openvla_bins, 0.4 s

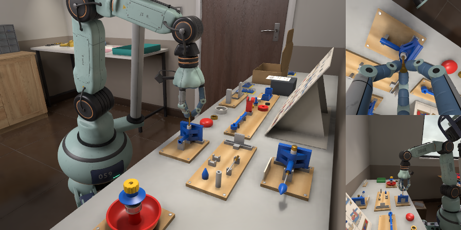R 52 -8 802, 4 92 39, 53 -35 77, 8, tips 0 -11 146, 10 6 146, -10 6 146. Base. Camera 1202, -2 -92 -39

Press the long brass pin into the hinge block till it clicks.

128 135 131 128 128 128 20 128 128 128 128 128 128 128 128 128 128 128 128
